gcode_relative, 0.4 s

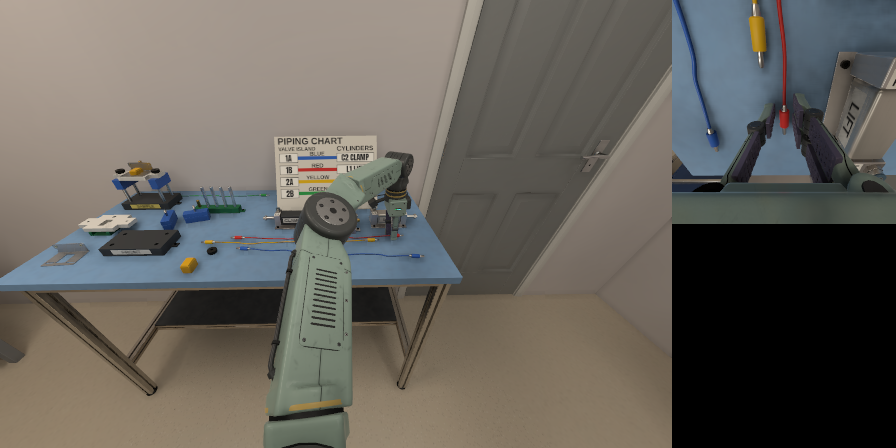R 786 -396 20, -2 -8 -100, 96 -27 0, 22. Base. Camera 240 -25 488, 79 -24 -57, -29 -96 0

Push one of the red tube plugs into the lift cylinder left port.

G91 G1 X0.0 Y0.0 Z0.0 A0.0 B0.0 C0.0 S0.3
